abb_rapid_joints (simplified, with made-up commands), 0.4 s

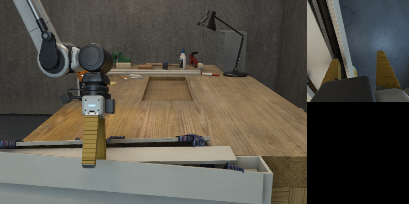R joints 8 48 156 -18 87 -9, 549 -151 137, 1 -31 -95, 2 -95 31, 111. Torso joints 151. Camera 723 -872 478, -4 97 -24, 100 4 0
MoveAbsJ [7.8,48.1,155.6,-17.7,87.0,-8.5], v10, fine, tool0;
g_MoveTo 111.0;
Set_torso [151.1];

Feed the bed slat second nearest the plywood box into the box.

MoveAbsJ [6.2,52.3,158.7,-17.9,88.1,-6.6], v80, fine, tool0;
